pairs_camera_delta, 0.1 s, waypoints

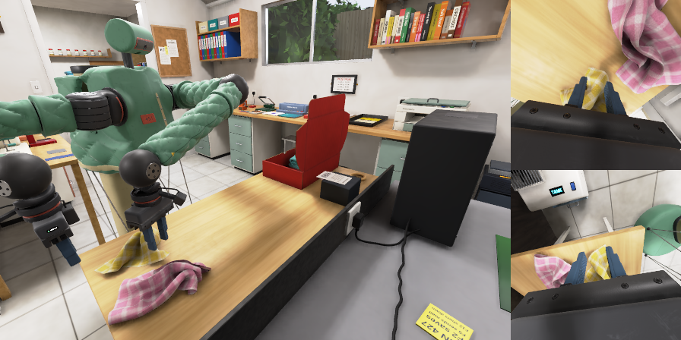R -425 195 538, 9 88 46, -72 -26 64, 36. L -259 188 621, 3 92 39, -36 38 -86, 33. Base. Camera 468, -2 -92 -39

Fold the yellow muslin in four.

R: position x=+0 y=+0 z=+0 rotation rx=-0.1 ry=-0.3 rz=-0.2 | L: position x=+2 y=+18 z=+7 rotation rx=+0.0 ry=-0.6 rz=+0.1 | base forward=+0 left=+0 turn_left=+0.0
